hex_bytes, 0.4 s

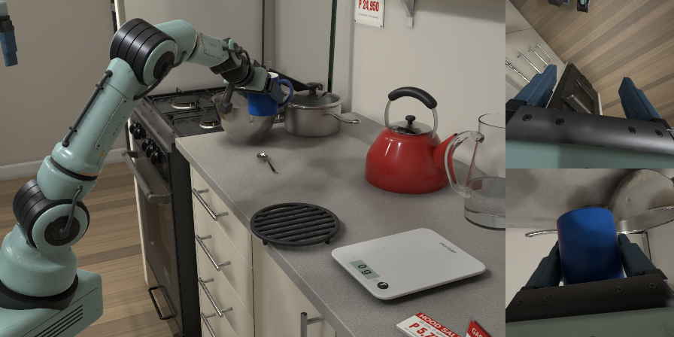R 17 361 1405, 39 58 72, -88 -1 48, 80. L -584 233 1281, 0 100 0, -92 0 39, 94. Camera 545, -1 37 93, 100 3 0

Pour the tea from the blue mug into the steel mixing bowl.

59AA02AAA7D27FC7E640C800800800800800800000
